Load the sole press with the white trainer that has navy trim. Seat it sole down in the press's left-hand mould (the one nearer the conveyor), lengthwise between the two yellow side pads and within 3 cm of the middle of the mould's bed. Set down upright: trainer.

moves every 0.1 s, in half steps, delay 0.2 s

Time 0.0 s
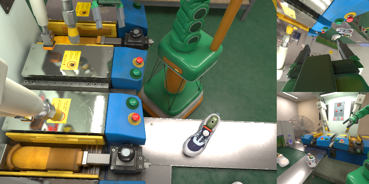C560 R475650410517562424576541550094e517591501

hold
Re498506507
Re492516517
Re488524522
R500498500e488526524
Re488526522
Re487526520
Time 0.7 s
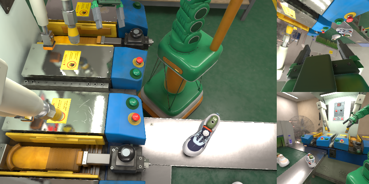C560 R475651410517562424576541550094e515596505

Re487528520
R500498500e488528518
R505504488507498509500e500502492
R511516472519494522500e515466456
R520526455530488533500
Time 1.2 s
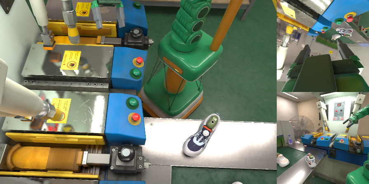C560 R475651409516564425575541552094e512601508

R531532441537484543500
R540536435538482547500
R545536431537480548500
R551536429535478548500
R558534425533476549500
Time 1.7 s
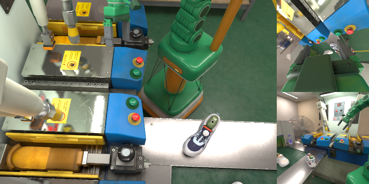C560 R484659393495587452547545576094e527583479

R566534425530474548500
R571532428525472545500e616500390
R573530429520472542500e616514404
R578530432518472541500e618524416
R582532437517472537500e615532430
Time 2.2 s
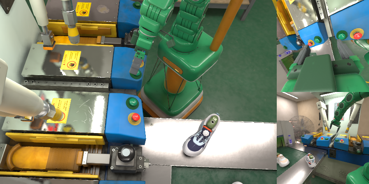C560 R502668373465589470508534594094e558580446

R582530443513472530500e601534446
R581528450511472524500e577530465
R590530449510470520500e556522478
R600532449506466515500e549522482
R607538453507464510500e544520485
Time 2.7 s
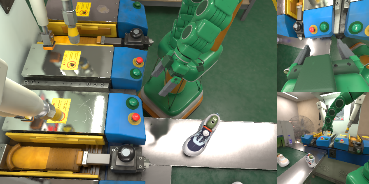C560 R525676357448580469474520594094e583588432

R611544458508464506500e537518485
R614548461507462504500
R615550467507460504500
R615554471507462504500
R612560476507462504500e541528482
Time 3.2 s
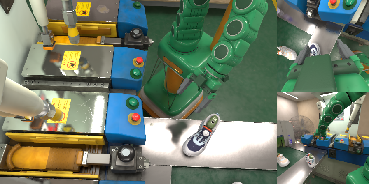C560 R559689345455578455438510578094e598595429

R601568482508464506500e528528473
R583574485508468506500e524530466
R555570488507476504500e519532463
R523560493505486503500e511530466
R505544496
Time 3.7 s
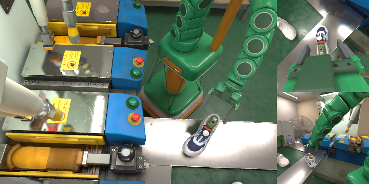C560 R580705340463578449420501560094e608603422

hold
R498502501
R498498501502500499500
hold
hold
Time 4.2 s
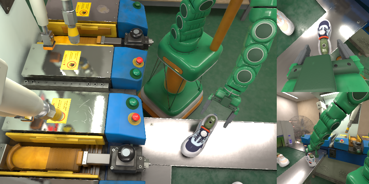C560 R580711340464578449418500558094e609606418

hold
R484500494500498500500
R468502488500496500500
R454502484500494500500
R449502481500492500500
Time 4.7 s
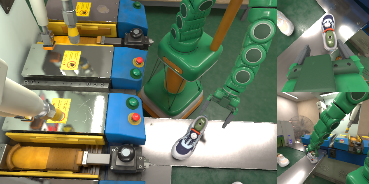C560 R577711339465579449418500557094e607606417

R453500482
R463500486
R479500493
hold
R500498500
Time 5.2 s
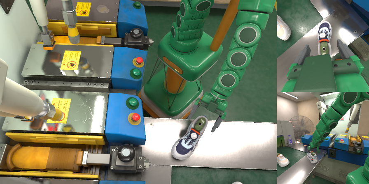C560 R566712335467579448416500554094e599607412

hold
R499502498
R501514496
R502528491500502500494
R498534486
R493536483500500500485
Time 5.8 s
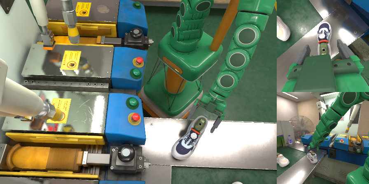C560 R566714334466579448416500554094e601609410

R489536482
R487536483
R489532484
R489530484
R490524488
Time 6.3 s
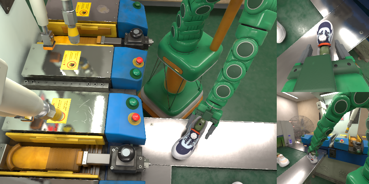C560 R564724329466579449416499555078e605618402

R491518492
hold
R500502500
hold
R500500500
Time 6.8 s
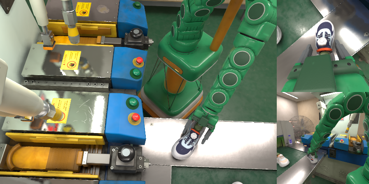C560 R562729327466579448416500554078e606622399

R500500500500500500461
hold
hold
hold
hold
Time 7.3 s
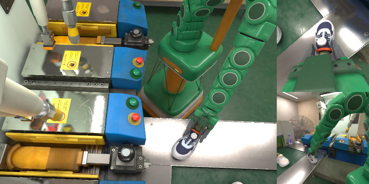C560 R562729327466579448416500554057e606622399

hold
R500480500
R499456498
R498430499500502500500
R493410498498504501500e440426532
R490396495498510501500
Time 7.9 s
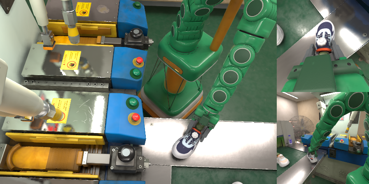C560 R562723327466579449416499555057e600614401

R487388491498514499500
R485390492498518499500
R481392491498524501500
R471392485498528501500
R457400481496528501500
